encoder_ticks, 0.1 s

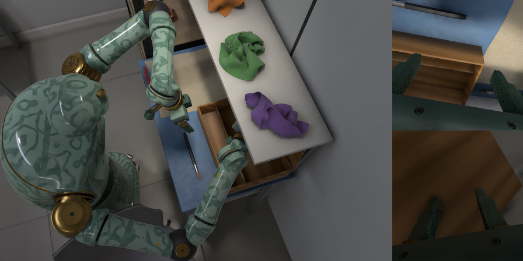R joints 95 23 -65 86 -136 25 -145, 739 43 229, 65 76 -4, -71 62 32, 50. L joints 133 26 -86 118 -122 119 -118, 481 73 168, 30 5 -95, -16 99 0, 99. Torso joints 130. Base. Camera 472 -403 1144, 4 39 -92, 100 -9 0
3132,2305,1305,3029,501,2332,397,50,3565,2341,1071,3396,660,3398,705,99,130,0,0,2048

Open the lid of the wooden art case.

3132,2305,1305,3028,502,2331,397,50,3535,2328,1043,3368,587,3386,706,96,131,0,0,2048
